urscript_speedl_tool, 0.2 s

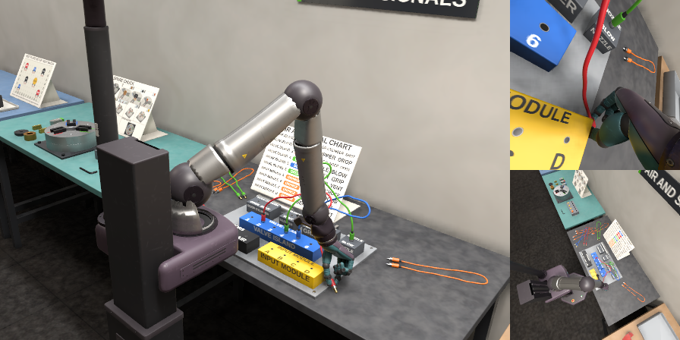R 253 901 1242, -9 92 -38, 82 28 49, 3, tips 15 33 124, 16 59 125, 6 43 74, -10 40 66, -22 39 59. Base. Camera 1726, 1 40 92, 100 -2 0

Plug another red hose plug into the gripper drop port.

speedl(in_tool([0.000, 0.000, 0.000, 0.00, 0.00, 0.00]), a=5)
rq_move(254)
set_thumb([0.005, 0.044, -0.016])
set_index([0.006, -0.037, -0.015])
set_middle([0.000, 0.000, -0.005])
set_ring([0.000, 0.000, -0.005])
set_little([0.002, 0.000, -0.005])
set_base([0.000, 0.000, 0.00])
